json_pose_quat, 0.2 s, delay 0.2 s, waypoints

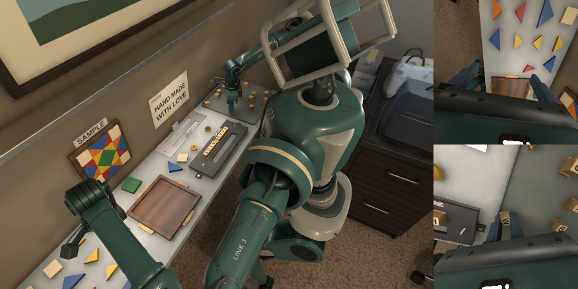R 401 -261 36, 1 0 -100, 52 -85 1, 17. L 335 484 164, 1 0 -100, 99 -16 1, 110. Base. Camera -19 585 802, 35 -59 -73, -87 -50 -1
{"right": {"position": [0.401, -0.261, 0.036], "rotation": [0.003, 0.962, 0.272, 0.003], "gripper": 0.017}, "left": {"position": [0.335, 0.484, 0.164], "rotation": [0.002, 0.762, 0.648, 0.004], "gripper": 0.110}, "base": [0.000, 0.000, 0.000]}

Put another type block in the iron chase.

{"right": {"position": [0.386, -0.235, 0.076], "rotation": [-0.002, 0.928, 0.372, -0.009], "gripper": 0.010}, "left": {"position": [0.335, 0.484, 0.163], "rotation": [0.003, 0.763, 0.646, 0.003]}, "base": [-0.001, 0.000, 0.000]}
